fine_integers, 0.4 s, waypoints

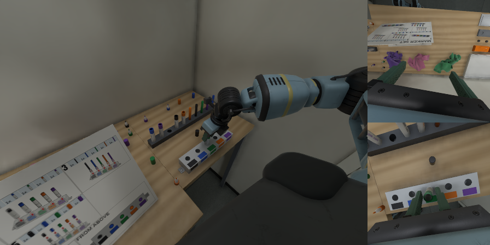R 468 -334 86, 26 5 -97, 17 -99 0, 33. L 465 374 490, 0 0 -100, 0 100 0, 110. Base. Head -31 42. Camera 183 -43 525, 63 -38 -67, -51 -86 0
46757,-33400,8637,-30784,-2584,-4078,3280,46452,37364,49013,32,-31415,3,11000,0,0,0,-5386,7389

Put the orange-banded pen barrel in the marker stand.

48732,-33262,11404,-30780,-2582,-4089,3280,46429,37373,49030,32,-31418,4,11000,-17,-20,-1,-5385,7387
